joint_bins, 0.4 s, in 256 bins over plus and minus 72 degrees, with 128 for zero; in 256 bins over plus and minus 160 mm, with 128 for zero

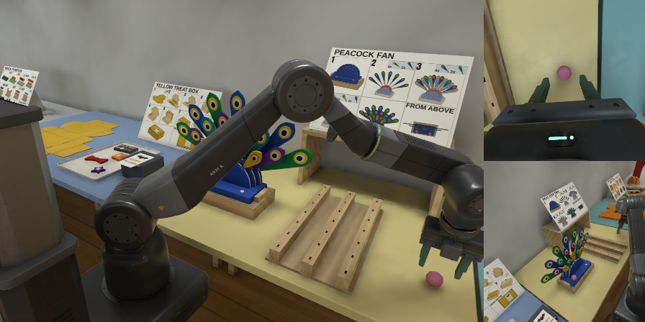R joints 58 58 49 13 67 -63, 407 -598 65, 24 1 -97, 0 -100 -1, 60. Torso joints 356. Base. Camera -319 -504 557, 79 47 -40, 53 -85 3

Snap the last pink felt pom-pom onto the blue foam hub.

128 128 128 128 128 128 139 128 128 128 128
